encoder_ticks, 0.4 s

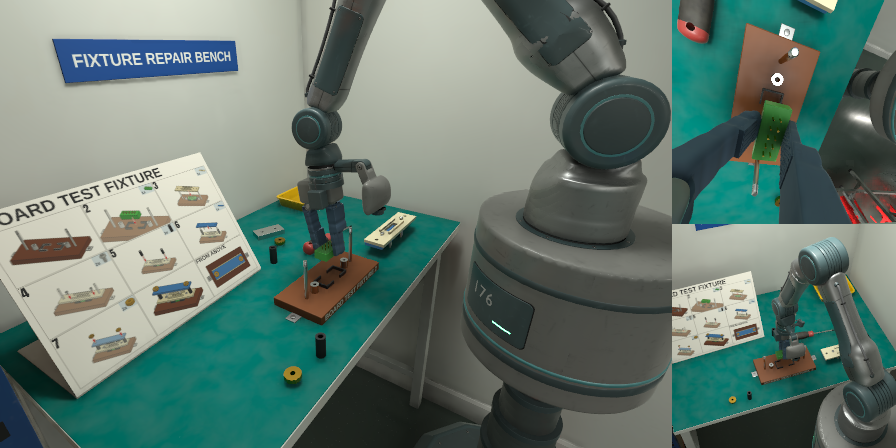R joints 37 38 121 6 31 -80, 369 -241 101, -10 15 -98, -60 78 18, 30. Torso joints 258. Base. Camera 589 408 483, -29 -85 -43, -95 32 0
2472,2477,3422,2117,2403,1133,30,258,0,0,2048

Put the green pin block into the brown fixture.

2473,2555,3410,2126,2335,1118,26,258,0,0,2048
